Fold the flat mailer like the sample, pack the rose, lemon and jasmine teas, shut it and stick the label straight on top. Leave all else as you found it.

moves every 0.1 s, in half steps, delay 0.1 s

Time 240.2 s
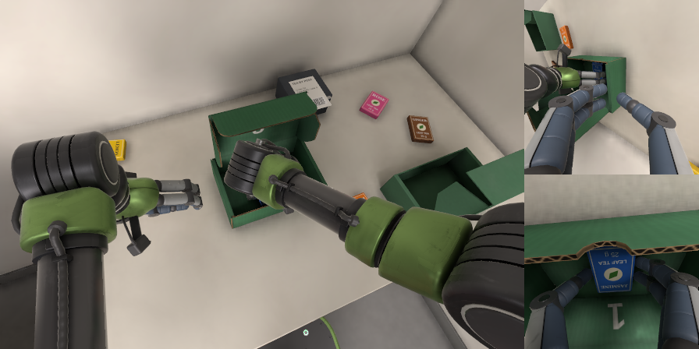C561 R516655326492597521407500463062t500462645i512542646m488540647e560557258 L476623301559576528424564487014t500516646i512485647m488485646e481564205

Ri500501500
Ri500499500
hold
hold
R501456498t500491500i500507500m500509500 L463500501499498509500t500508500i500492500m500492500
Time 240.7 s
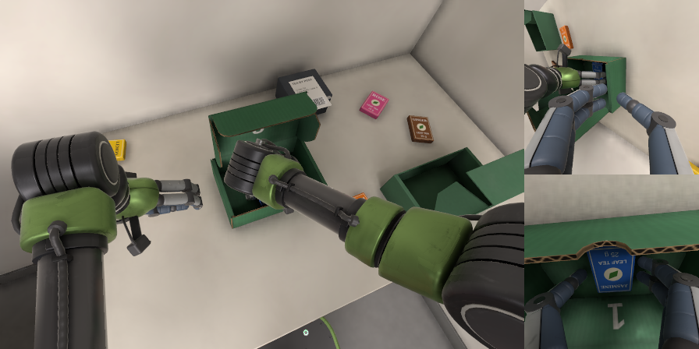C561 R516655326492597521407500463071t500456645i512544646m488543647e560557258 L476623301559576528424564487014t500516646i512485647m488485646e481564205

R501414498t500484500i500515500m500516500 L422502503500496517500t500517500i500483500m500483500
R510384493 L391502506500494524500t500524500i500476500m500476500
R522382483 L383504506500494527500t500526500i500473500m500473500
R551408465i500503500 L383504506500494527500t500527500i500473500m500473500
